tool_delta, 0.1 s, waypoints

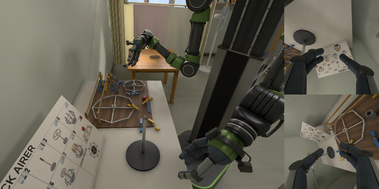R -58 386 867, -38 62 -68, 17 77 61, 40, tips 0 -29 145, 12 28 147, -12 28 147. L 124 390 226, -59 81 4, -38 -24 -89, 40, tips 0 29 146, 12 -28 146, -12 -28 146. Base. Camera 662, 2 58 81, 100 -3 0

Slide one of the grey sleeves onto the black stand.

R498511509499500499501t500500500i500501500m500501500 L507497512501500500501t500500499i500500501m500500501 B500500501
